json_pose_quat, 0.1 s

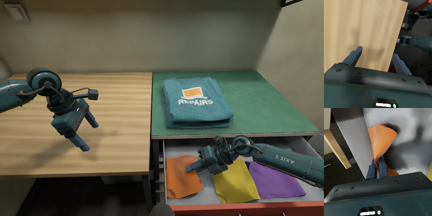R 422 -107 735, -1 73 -68, 0 -68 -73, 8. L 454 235 895, 0 -25 -97, -100 -2 0, 87. Base. Head 0 40. Camera 114 0 1296, 77 0 -64, 0 -100 0
{"right": {"position": [0.422, -0.107, 0.735], "rotation": [0.400, -0.917, -0.002, 0.004], "gripper": 0.008}, "left": {"position": [0.454, 0.235, 0.895], "rotation": [0.090, 0.709, -0.693, 0.090], "gripper": 0.087}, "base": [0.000, 0.000, 0.000], "head": [0.001, 0.698]}

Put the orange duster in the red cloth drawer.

{"right": {"position": [0.420, -0.121, 0.723], "rotation": [0.380, -0.925, -0.002, 0.004]}, "head": [0.000, 0.696]}
